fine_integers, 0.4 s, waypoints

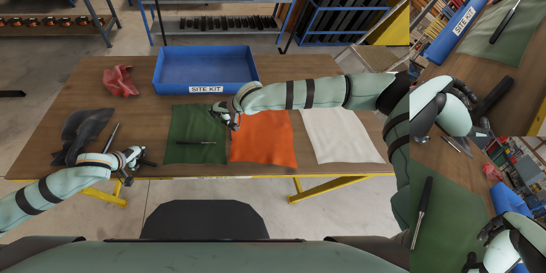R 468 -55 66, 4 -4 -100, 64 77 -1, 13, tips 14 21 91, 15 57 92, 6 36 62. L 324 242 0, 0 0 -100, -96 27 0, 16, tips 14 -20 91, 14 -59 91, 5 -36 63. Base. Head 0 55. Camera 98 1 557, 52 0 -86, 0 -100 0
46807,-5545,6554,10450,29092,-406,1256,1435,2149,9078,1451,5717,9161,550,3613,6222,32410,24222,4,-18919,25072,8,1555,1364,-1972,9089,1410,-5929,9111,492,-3644,6253,0,0,0,1,9593

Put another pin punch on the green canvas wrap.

49804,-9341,6323,3406,31054,-107,1262,1403,2171,9075,1452,5723,9157,551,3665,6175,32416,24242,-1,-18922,25074,5,1547,1366,-1965,9090,1396,-5922,9146,493,-3647,6247,-3,18,-3,3,9592
